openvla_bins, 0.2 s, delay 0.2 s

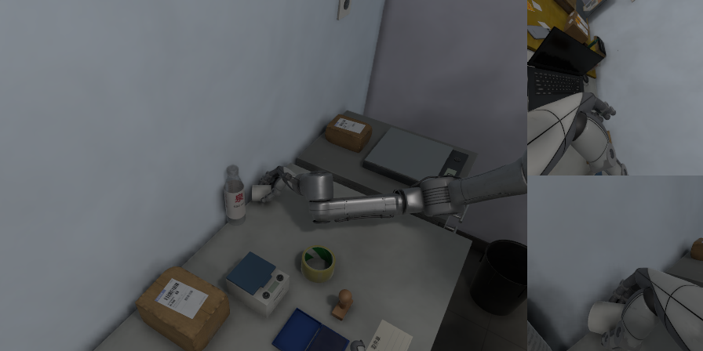R 0 47 1238, -71 50 50, 1 -70 72, 45, tips 12 13 134, 25 74 135, 7 74 135, -11 71 131. L 60 238 447, -40 -61 68, 84 -54 1, 104, tips 9 10 133, 25 -112 135, 7 -113 135, -11 -113 131. Camera 877, -1 -76 -65

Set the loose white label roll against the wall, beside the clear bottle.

128 128 128 128 128 128 119 128 124 127 128 130 128 128 130 128 128 130 128 128 128 128 128 128 128 255 128 128 128 128 128 128 128 128 128 128 128 128
